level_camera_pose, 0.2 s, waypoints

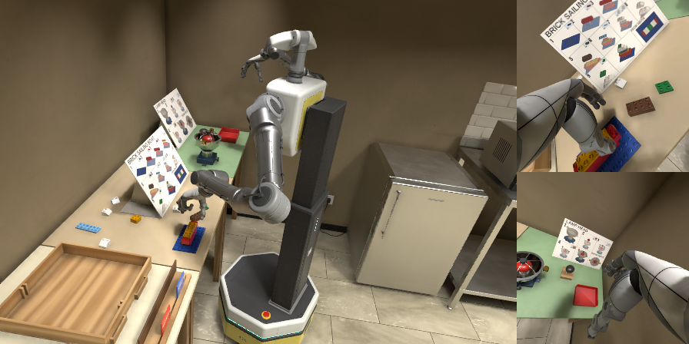R 13 479 2015, 0 100 0, -87 0 49, 104, tips 9 -10 133, 25 112 135, 7 113 135, -11 113 131. L -180 865 1161, 0 100 0, 93 0 -38, 73, tips 11 -7 134, 25 -96 136, 7 -96 135, -11 -43 71. Base. Camera 951, 5 48 88, 99 -11 0
R503620754500600500413500549104t500500500i500500500m500500500r500500500 L455716540500600500593500462073t500500500i500500500m500500500r500500500 B500500500

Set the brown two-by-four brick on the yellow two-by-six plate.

L455718550500600500586500448068t500497500i500501500m500503500r499500500
